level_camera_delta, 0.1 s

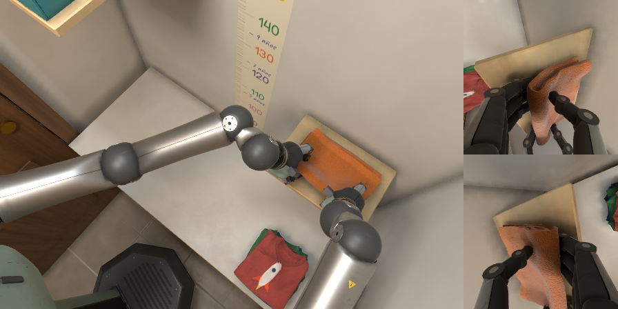R 302 758 168, 40 84 37, -65 54 -53, 22, tips 0 -22 145, 23 18 147, 0 18 146, -23 18 147. L 187 753 260, 53 83 18, 66 -54 52, 23, tips 0 22 145, 23 -19 147, 0 -19 146, -23 -19 147. Base. Camera 1176, 1 94 35, 100 -1 0

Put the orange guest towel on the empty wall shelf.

R497500497499500501505t500498500i500504500m500504501r500504500 L498499497500500500506t500504500i500495500m500495500r500496500 B500500500
